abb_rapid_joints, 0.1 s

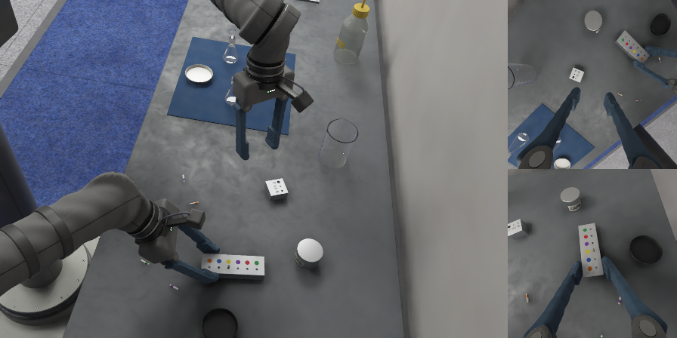R joints 76 43 -95 106 -157 66 -136, 632 -143 872, 59 17 -79, 28 -96 0, 39. L joints 84 16 -72 68 118 -116 45, 655 57 1009, 9 -11 -99, -69 -73 2, 50. Camera 733 -529 1671, -8 62 -78, 95 27 12
T_ROB_R: MoveAbsJ [75.7,43.0,-95.4,106.1,-156.7,66.1,-135.6], vmax, fine, tool0;
T_ROB_R: g_MoveTo 39.1;
T_ROB_L: MoveAbsJ [84.2,15.9,-72.3,67.8,117.6,-116.4,45.3], vmax, fine, tool0;
T_ROB_L: g_MoveTo 50.0;

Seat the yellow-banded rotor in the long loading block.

T_ROB_R: MoveAbsJ [75.6,42.9,-95.4,106.0,-156.7,66.0,-135.5], vmax, fine, tool0;
T_ROB_R: g_MoveTo 54.3;
